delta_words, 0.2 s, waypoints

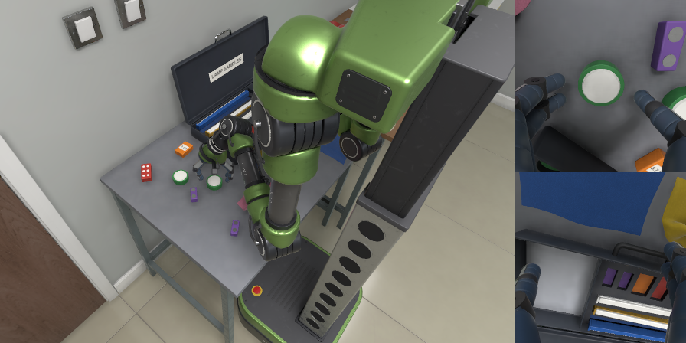R 226 810 1073, 0 100 -1, -31 0 -95, 126, tips 0 -75 146, 12 74 147, -12 74 147. L -98 917 725, 0 100 0, -100 0 -6, 73, tips 0 45 145, 12 -45 146, -12 -44 146. Base. Camera 1761, 4 77 63, 100 -5 0

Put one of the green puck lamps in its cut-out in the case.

R right 0 tipaway 0t500500500i500500500m500500500 L left 1 down 14 tipaway 0 close 1t500500500i500500500m500500500
